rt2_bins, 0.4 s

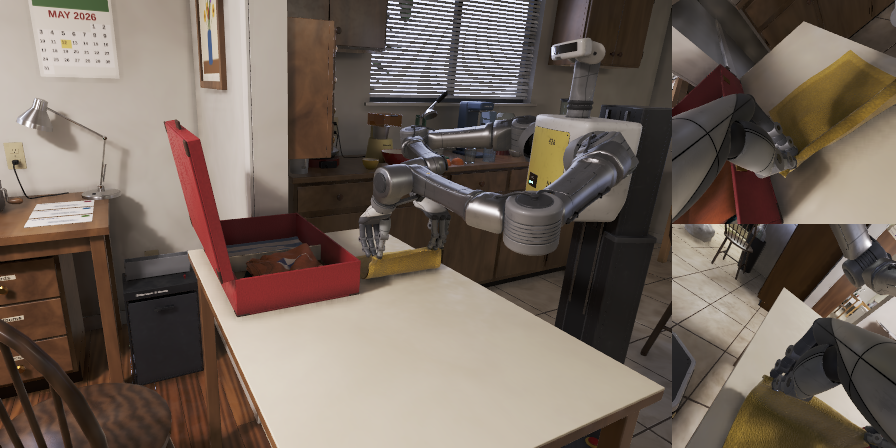R 443 91 85, -5 13 -99, -39 91 14, 0, tips 17 43 135, 26 54 136, 6 55 136, -11 52 131. L 625 168 85, -5 12 -99, -39 91 13, 0, tips 17 -40 136, 26 -53 135, 10 -56 137, -12 -52 131. Base. Camera 749 1310 522, -1 -95 -30, -100 0 3

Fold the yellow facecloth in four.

0 140 102 133 145 135 128 254 128 128 128 128 128 128 128 128 128 128 128 128 139 102 132 147 136 128 255 128 128 128 128 128 128 128 128 128 128 128 128 128 128 128
